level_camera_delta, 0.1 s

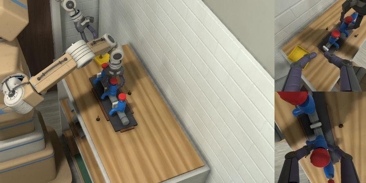R 14 1385 1274, 0 100 0, 100 0 9, 31, tips 0 -24 145, 0 24 146. L -101 1286 1480, 54 82 -21, -36 -1 -93, 19, tips 0 18 146, 0 -18 146. Base. Camera 1512, 7 74 67, 100 -10 0

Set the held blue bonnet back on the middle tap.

R500505500500500500485t500537480i500447463 L500500500500500500501t500500500i500500500
